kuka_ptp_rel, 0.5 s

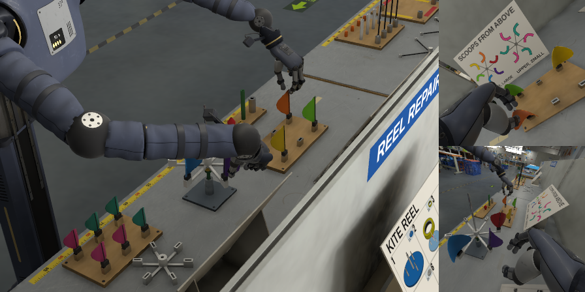R joints 66 20 -78 53 114 -67 -43, 574 -45 209, -40 15 -90, 34 94 0, 33, tips 15 23 124, 24 70 125, 6 70 125, -10 40 66, -21 39 59. L joints 41 64 -59 66 97 -34 -29, 564 499 139, 0 0 -100, -96 27 0, 16, tips 15 -31 124, 24 -63 125, 7 -62 125, -10 -40 66, -21 -39 60. Torso joints 785. Base. Camera 983 -1290 1139, -29 78 -55, 95 31 -5

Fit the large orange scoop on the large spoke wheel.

R: PTP_REL {A1 -0.01, A2 0.09, A3 -0.01, A4 0.18, A5 -0.02, A6 0.06, A7 0.07}
R: GRIP(33.1)
L: PTP_REL {A1 -2.20, A2 -4.19, A3 1.17, A4 -5.83, A5 1.85, A6 1.87, A7 -4.76}
